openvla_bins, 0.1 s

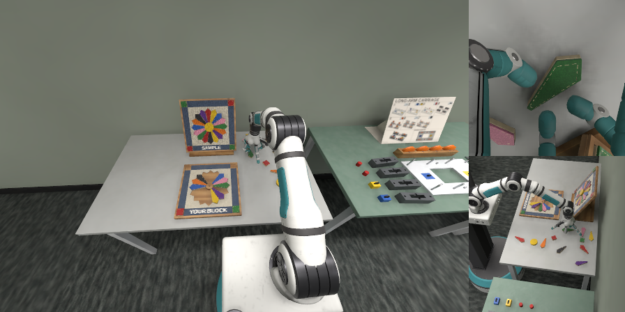R 120 -40 1043, 0 66 75, -100 -6 5, 41, tips 0 -28 133, 111 -36 131, 17 23 133, -16 23 133, -113 -37 129. Base. Camera 797, 0 -66 -75

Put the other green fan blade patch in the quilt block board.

125 128 127 128 124 123 65 128 128 128 128 128 128 128 128 128 128 128 128 128 128 128 128 128 128
